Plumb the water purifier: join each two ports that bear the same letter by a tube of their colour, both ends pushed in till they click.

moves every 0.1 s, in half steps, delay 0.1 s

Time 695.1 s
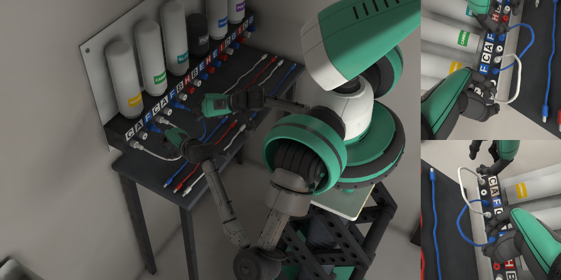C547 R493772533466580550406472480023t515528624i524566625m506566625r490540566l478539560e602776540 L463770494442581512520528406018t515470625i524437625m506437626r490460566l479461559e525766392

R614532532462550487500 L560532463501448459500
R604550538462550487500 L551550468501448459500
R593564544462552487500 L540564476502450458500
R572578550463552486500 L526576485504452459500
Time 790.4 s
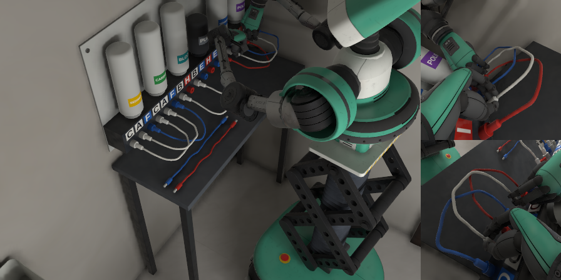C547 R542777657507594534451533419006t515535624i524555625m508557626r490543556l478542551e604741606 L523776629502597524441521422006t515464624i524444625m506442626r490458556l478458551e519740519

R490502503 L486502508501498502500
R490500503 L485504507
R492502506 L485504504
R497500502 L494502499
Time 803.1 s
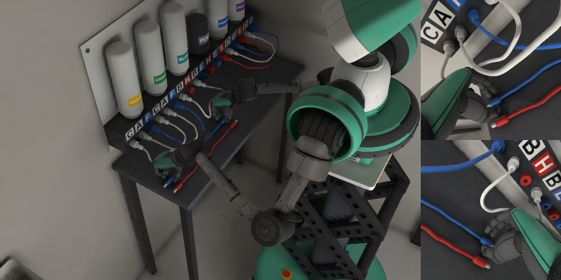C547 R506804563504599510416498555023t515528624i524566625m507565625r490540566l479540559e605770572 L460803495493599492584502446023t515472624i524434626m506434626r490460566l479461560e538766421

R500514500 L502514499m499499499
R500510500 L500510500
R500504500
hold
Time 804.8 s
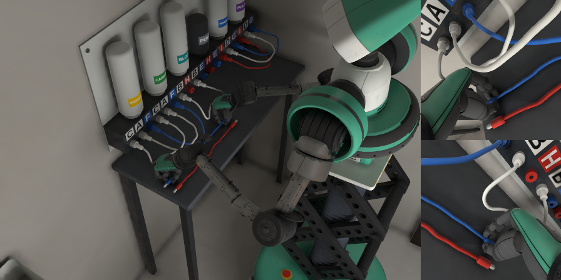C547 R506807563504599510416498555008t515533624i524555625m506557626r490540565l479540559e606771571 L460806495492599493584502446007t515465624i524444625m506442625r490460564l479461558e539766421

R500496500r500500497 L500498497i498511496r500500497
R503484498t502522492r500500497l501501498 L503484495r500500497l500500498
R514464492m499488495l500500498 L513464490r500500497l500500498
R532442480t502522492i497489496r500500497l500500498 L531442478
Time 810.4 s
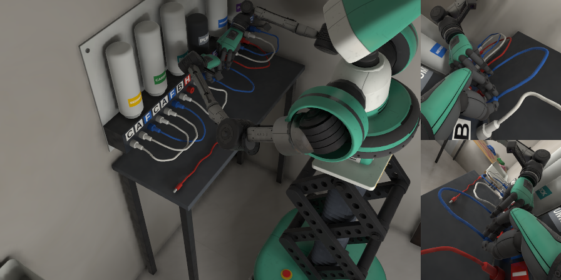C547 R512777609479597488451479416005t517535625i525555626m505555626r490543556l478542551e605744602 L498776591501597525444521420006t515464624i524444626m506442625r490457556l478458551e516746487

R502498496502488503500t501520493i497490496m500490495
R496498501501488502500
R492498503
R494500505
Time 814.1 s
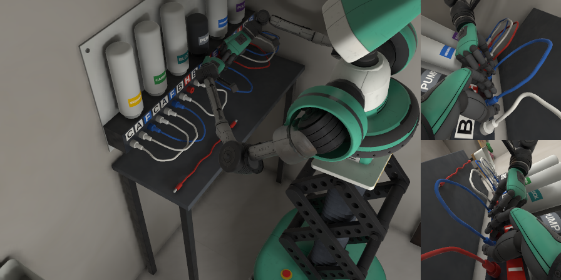C547 R512778610449586508443474422020t515529624i524564625m506564625r490541564l479539560e624755600 L497777591471586542456527414020t515470625i523436626m506436625r490459564l479461561e518758472

R511508489519540551500r500499501 L516508495536466540500r500501501
R508508491516534543500r500499501 L512506496532472534500
R507506492512524531500 L509504495523478526500
R503504498506514518500 L503504498512488516500
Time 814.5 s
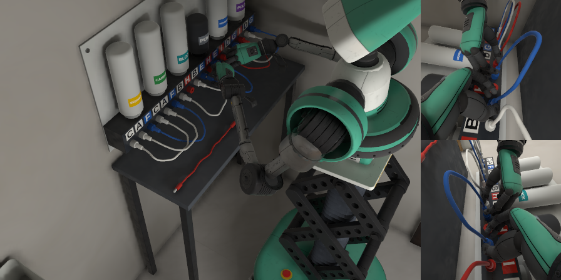C547 R514778608429562534435462435019t515530624i523564625m506564625r490540566l479539560e642764588 L500777590441563551467539414018t515470625i523437625m506436625r490459566l479461560e534771464

hold
hold
hold
hold
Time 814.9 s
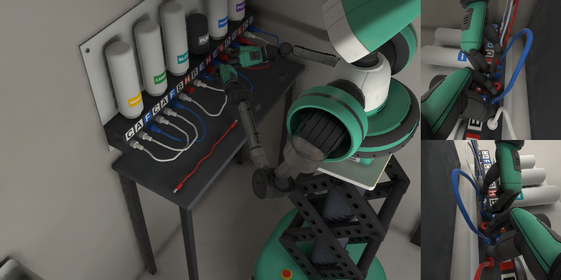C547 R514778608427555540434458438019t515530624i523564625m506564625r490540566l479539560e644766584 L500777589434555551468542415018t515470625i523437625m506436625r490460566l479461560e541774464

hold
R502500499502500499500t500502500i500498500m500498500 L500500497t500496500i500503500m500503500
R502500499t500504500i500495500m500496500 L499500496t500494500i500505500m500505500
R502500499m500496500 L499500496500498500500t500494500i500505500m500505500
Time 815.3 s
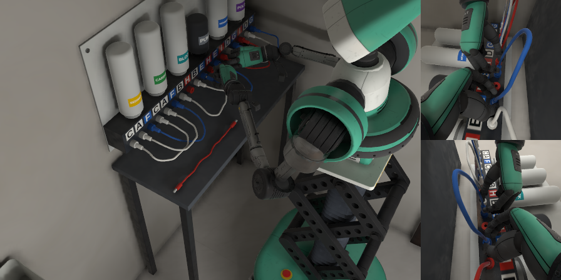C547 R514778608427556541434459437017t515531624i523563625m506563625r490540566l479539560e644766584 L500777589434555551468541415015t515468625i523438626m506437625r490460566l479461560e541774464

Rt500504500i500495500m500495500 L500500497t500494500i500506500m500505500
Rt500504500i500495500m500495500 Lt500494500i500506500m500505500
Ri500495500m500495500 Lt500494500i500506500m500505500
Rt499504500i500495500m500495500 Lt500492499i500506499m500500499
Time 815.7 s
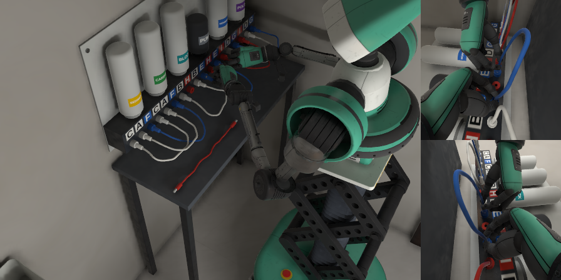C547 R514778608427556541434459437006t516535624i524556626m506557625r490540566l479539560e645766584 L500777589434555551469541414004t515462625i524445626m507442626r490460566l479461560e542775463

R500500500t499505500i500495500m499500500 Lt500495499i500507499
Ri500495500m500500499 Lm500502499
Rt500507499i500494499 Lt500487495i498507497m499506498r500500499l500500499
R495498504t500505499i499496499m500499500 L494500505t500485495r500500498l500499498
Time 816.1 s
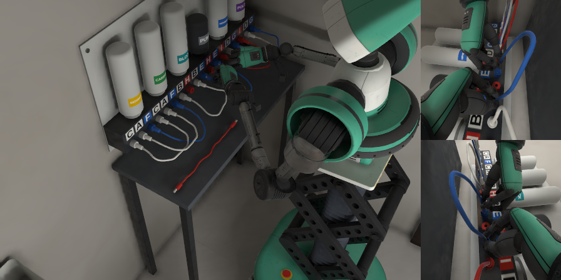C547 R515778608427556540434459437003t515536625i524553626m506556625r490540566l479539560e645766584 L500777589434555551469541414002t515463626i525447626m507444625r490460566l479461560e542775463

R488498507t502524491i496488495m499490496r500500499l500500499 L486500508t501484494i497507497m500505498
R480498513t505542477i493479490m498481490r500500497l501500497 L479500512t501484495r500500498l501499498
R474500523t507549469i492475486m498478487 L467502516t501486495m500501500
R469502529501500502500t505544472i492475487m499487491r500500497 L458504518500500500500t500489497i498507498m500499501
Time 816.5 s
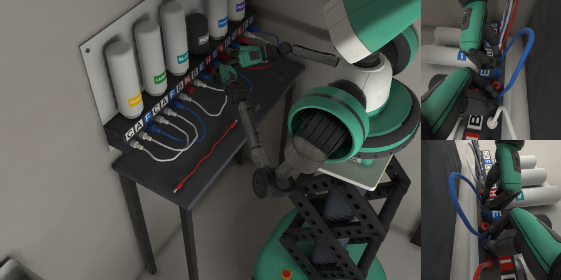C547 R514778608428556540434459437000t517539625i524552626m506544619r490540564l479539558e643766585 L499777589434556551469541414000t515461625i524446626m506450623r490460563l479460557e541774464

R465504530t503540477i492477489m500497499r500500497l500500497 L452506517
R468504530t502535481i493479490m501505504 L450506514
R472506529t501531485i493481492m500506505r500501497 L449508512
R470506526t500527489i494483493m501506505l500501499 L460514516
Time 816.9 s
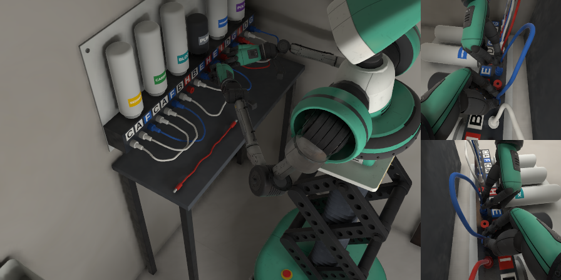C547 R512778610427556539434459437000t518541624i526553626m505538616r491540561l479539555e641766586 L497776590435556551468542415000t517461625i525444627m506449624r490460563l479460557e537772465

R466506522t499521492i495485495m501506505 L463514521
R473506514t498516495i494488496m501506504r499501501l500501500 L474512515
R486506508t497511497i494492497m501506503l500500501 L482510506
R486506511r500500502l500500502 L484510505
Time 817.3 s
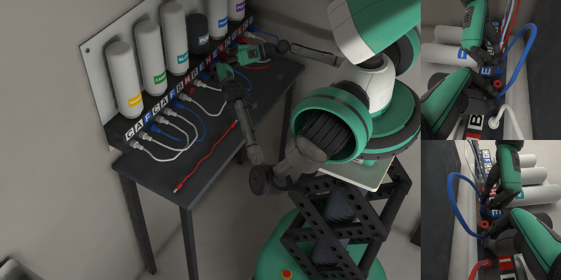C547 R512778610427556540434459437000t517540625i526552626m506544621r490541560l479540554e640766586 L497776590435556551469542415000t516461625i525444627m506449624r490460563l479460557e537772466

R483504511r500500502
Rl501500502
Rr500500502
hold
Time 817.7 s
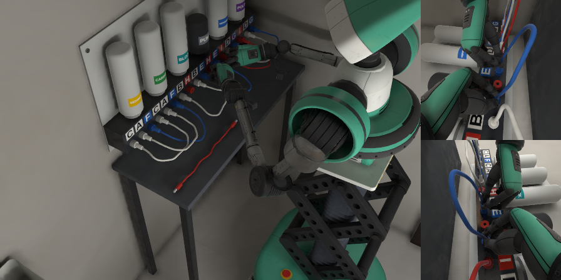C547 R512778610427556540434459437000t517540625i527553626m506547623r490541562l479540557e641766586 L497776590435556551469542415000t516460625i525444627m506449624r490460563l479460557e538773465

R486498508t499509497i496493497m500503501 L484504505t500491497i498507497m500499500r500500501l500500501
R492490503500502500500t498500498i498500499m500509502r500499501l500499501 L490496500t499500498i499500498m500494501
R505480493496506498500t498491499i499509499m501515502r500500502l500500502 L500486487499492496500t499509499i500493499m500488502r500500502l500500502e509504493
R522470480492512496500t499488500i499513500m500515502l500500502 L513472467499484488500t499512500i500491499m500487502r500500502e516508485
R540470461487518493500t499489500i498512499r500500502l500500502 L519470437497474477500t500511500i500492499r500500502e515510468
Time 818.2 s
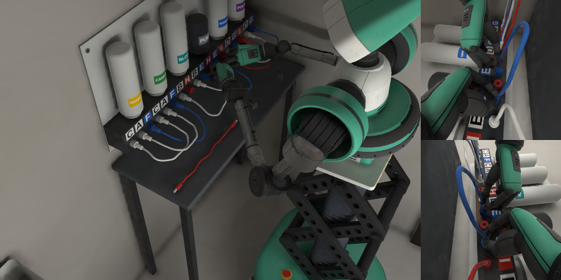C547 R513777609428557540433459438003t516537624i526555626m507556624r490540564l479539558e643765586 L497775590434557550471541414004t515461624i525441626m506443625r490460564l479460558e539773464

R550482443481526489500t500494500i498506500 L516478404497464470500i499496500m500496500l500501501e515512448
R548490437477530487500t500498500 L505486379496460465500i499499500e529516439
R539496436477532487500 L492492369494460467500e540516438
R531498435479530486500 L483496368494462467500e542512440
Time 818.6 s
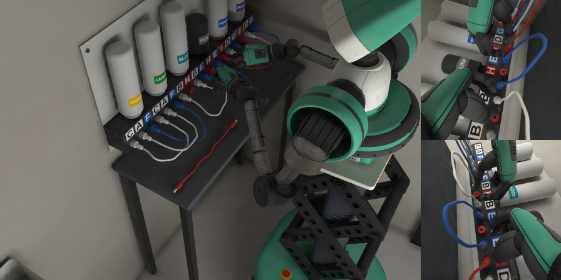C547 R522772600439566543422458455023t515527624i523566625m506566626r490540566l479539560e647772572 L500771572437570534498543410023t515472624i524434626m506434626r490460566l479461559e543776455

R527498433480528488500t500501500 L478496368494462469500
R525500435480526488500e491516423 L476496366495464471500
R524500433483524488500e500506452 L476498366495466471500
R521504436483524488500e502502470 L472504367495466471500
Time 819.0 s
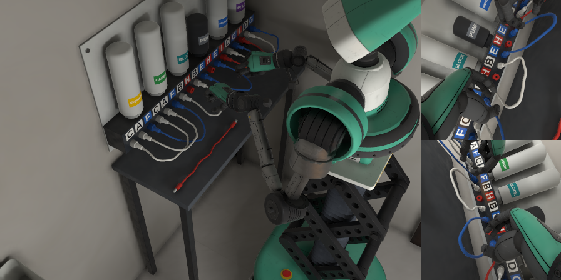C547 R528772587454577544411460478023t515528625i523566625m506566626r490540566l479539560e645778552 L496771545447583518529537412023t515472624i524434626m506434625r490460566l479461560e550777443

R516512436481526489500e500500474 L468512368493466472500
R513524436481526489500e500500480 L465522370493466472500
R511530436480526488500e496500482 L464530373494466469500
R508538435480526488500e492502486 L463538374494464469500
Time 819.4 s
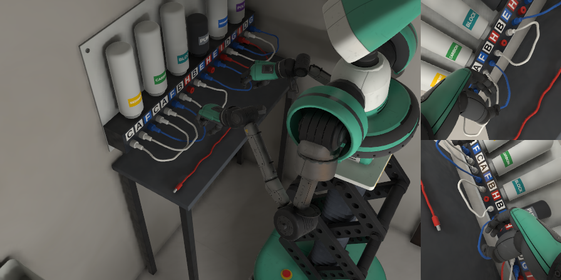C547 R533775574468586540406465498023t515528625i523566625m506566626r490540566l479539560e645778546 L491773518462592505555527421023t515472624i524434626m506434625r490460566l479461560e556776431

R502544438480528488500e484504490 L461542376494462467500
R492558441478530484500e469506496 L458554385494464469500
R475570446475534484500e448508505 L455568403495468474500
R457580458471538482500e424510514 L454582435495478481500
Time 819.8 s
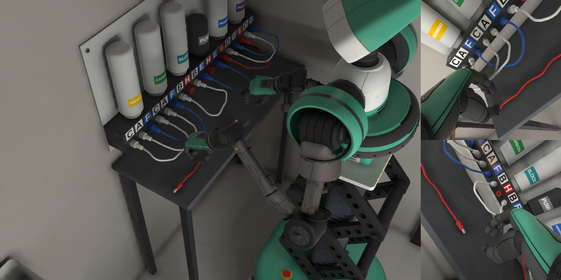C547 R534784561483593532405475521023t515528625i523566625m506566626r490540566l479539560e642779544 L484782493483598495577510437023t515472624i524434626m506434625r490460566l479461560e561774424

R439580471468542482500e399508520 L457584470499488488500
R431558490472538484500e394500524 L460566501
R433532509481526489500e409492530 L460540521
R451510515488512494500e440490527 L466516522
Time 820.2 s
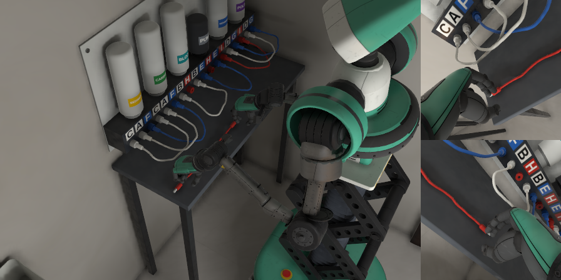C547 R524800554501599515413493549023t515528625i523566625m506566626r490540566l479539560e624780547 L476798485494600493584501445023t515472624i524434626m506434625r490460566l479461560e562774424

Re472494517 L483504514498500501500
hold
hold
R500500500
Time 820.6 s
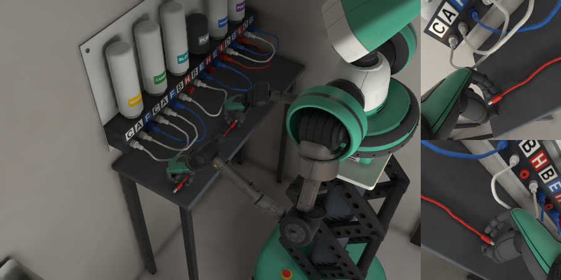C547 R517801555505599510416499554023t515528625i523566625m506566626r490540566l479539560e616778551 L471800488493599492584501445023t515472624i524434626m506434625r490460566l479461560e558775427

L500500500
L498502501
R494502505500502500500e495498509 L494506505
R489506511e491496517 L489510509
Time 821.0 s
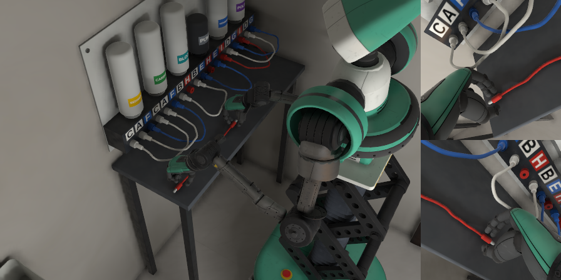C547 R517801555505599510416498554023t515528625i523566625m506566626r490540566l479539560e616778551 L471800488493599492584501445023t515472624i524434626m506434625r490460566l479461560e558775427

R489514511e493496523 L489516509
R495520507e499498521 L494520505
R498522501e503498520 L498522501
R500518500e503498520 L500518500
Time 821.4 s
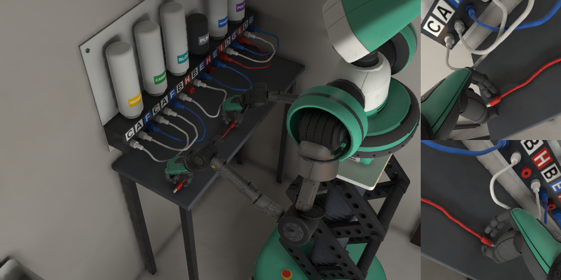C547 R516804557505599510416498555023t515528625i523566625m506566626r490540566l479539560e615778555 L469803489493599492584501445023t515472624i524434626m506434625r490460566l479461560e557775428

R500512500e500496520 L500514500
R500510500e501498517 L500510500
Re501498512
hold
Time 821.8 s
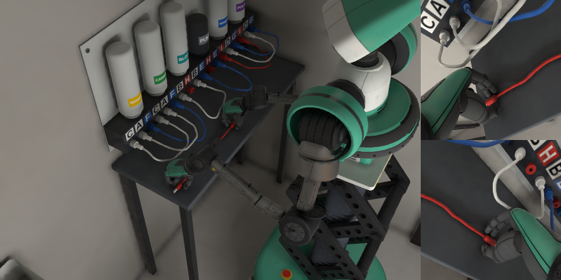C547 R515806557504599510416498555023t515528625i523566625m506566626r490540566l479539560e615777559 L469806489493599492584502445023t515472624i524435625m506434625r490460566l479461560e558775429

hold
Rt501503500i501497500m500497500 Lt500498500i500503500m500503500
Rt501505500i500495500m500494500 Lt500496500i500505500m500505500
Ri500495500e500498513 Lt500496500m500505500
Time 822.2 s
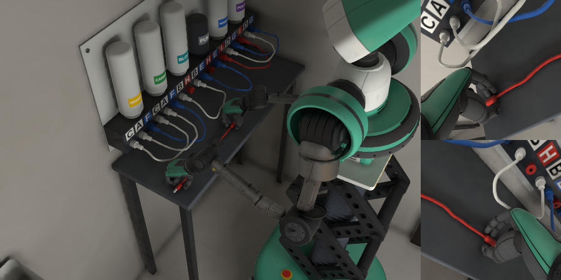C547 R515806557504599510416498555021t514528625i524565626m506564626r490540566l479539560e615777559 L469806489493599492584502445021t515471624i524435626m506435626r490460566l479461560e558775428

Rt500506500i500494500m500494500 Lt500496501i500506500m500505500
Rt500505500i500494500m500494500 Lt500497501i500506500m500506500
Rt500505500i500493500m500494500 Lt500496500i500506500m500506500
Rt500500499i500492499m500500499 Lt500496499i500507499m500501499
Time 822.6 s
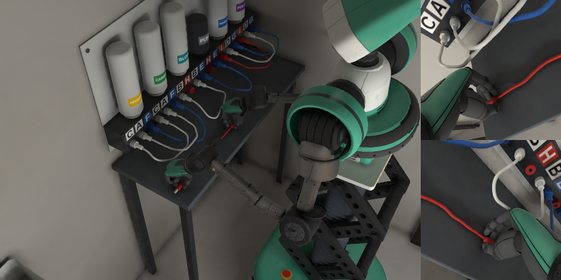C547 R515806557504599510416498555011t515533625i524559626m506558626r490540566l479539560e615777561 L469806489493599492584502445011t515467625i524441626m506441626r490460566l479461560e558775428

Rt500500499i500493499 Lt500499499i500507499
Rt500508498i499496499m500494498 Lt500494498i499503499m500505498
Rt501517496i498493497m499490497r500500498l500500498 Lt501485495i498506497m500509497r500500498l500500498
Rt502524492i497490495m499487495r500500497l501500497 Lt502477492i497509495m499511495r500500497l501500497
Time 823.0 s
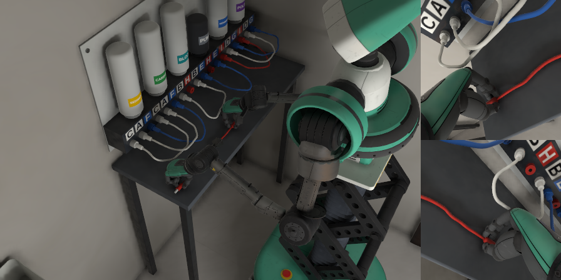C547 R515806557504599510416498555008t515533625i524555626m507557626r490540566l479539560e615777561 L469806489493599492584502445008t515467625i524445626m506443625r490460566l479461560e558775429

Rt503525491i497489495 Lt502476492i498510496m499511495
R503504500r500500497l501501497 L500500500r500500497l501499497
R503494500r500500497e497496510 L500490500r500500497
R503480500l500500498e492494519 L500476500i497511496l500500498
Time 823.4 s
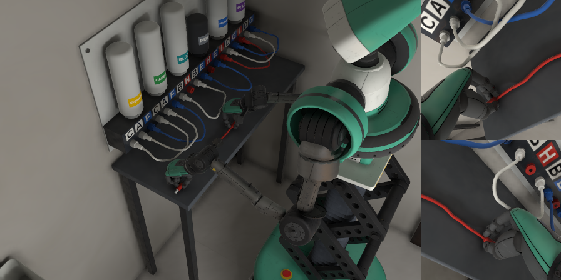C547 R515806557504599510416498555006t514535625i523555626m507557626r490540562l479540556e615777561 L469806489493599492584501445006t515465624i524445626m506443625r490460562l479460556e558775428

R500452500r500500497l500500498e482486535 L500452500t502478491m499512494r500500497l500500498
R500434500e476484534 L500436500
R500434500m499488494r500501497l500501498e476486521 L499434498r500499497l500499498
R502452499e482492506 L499450498
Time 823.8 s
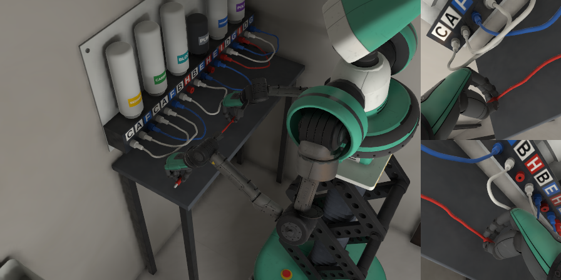C547 R516797557504599510416498554006t515535625i523555626m507557626r490540559l479540554e612774566 L469796489493599492584502445006t515465624i524444626m506443626r491460559l479460553e556775428

R500472500 L500472500
Rr499501498l500501498 Lr499499498l500499499
R500498500
hold
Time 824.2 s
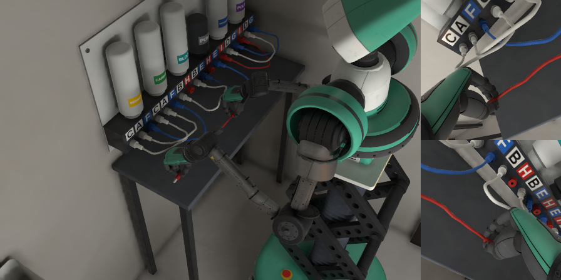C547 R516792557505599510416498555006t515535625i523555626m507556626r490542557l478541552e610773567 L470791489493599492584502445006t515465624i524444626m506443626r490459557l478459552e553774429

Lr500498499l500499499
R509498493500494500500 L509496493503508500500
R528494481500480503500 L529492482503520500500
R552482469499464506500 L557482476504534502500
R575470466501448507500 L584468477507550502500
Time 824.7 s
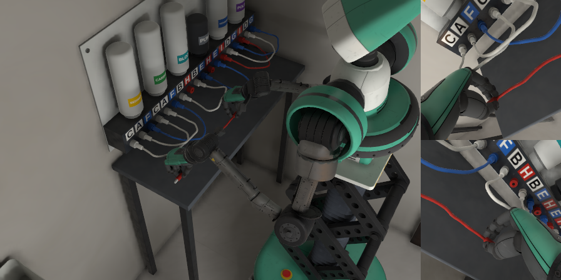C547 R518792555503599510413498550006t515535625i523555626m507556626r490542556l478542551e612774568 L472791488493599493580502441006t515465624i524444626m506443626r490457556l478458551e555774426

R578450480501440507500 L593448498510560503500
R565428502498440507500 L585426530510562503500e498482466
R541416529498440507500 L563416565508560501500
R517418550499442506500 L540416590506558501500
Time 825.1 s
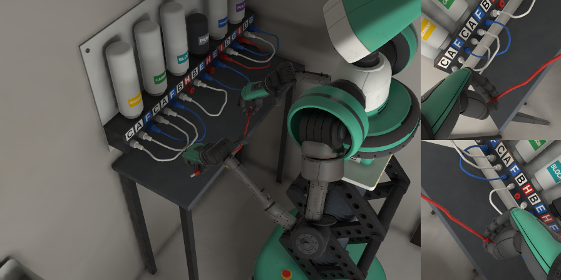C547 R532782551494599510401493514006t515534625i523555625m507556626r490542556l478542551e627771579 L488781488489599502553508416006t515465624i524444626m506443626r490457556l478458551e561769415

R496430569499444506500 L521432608506556501500
R477450581498446504500 L504454622507554499500e385494570
R465472591497450505500 L494474632508552501500e396496591
R456486593498452507500 L487488639508550501500e409494604
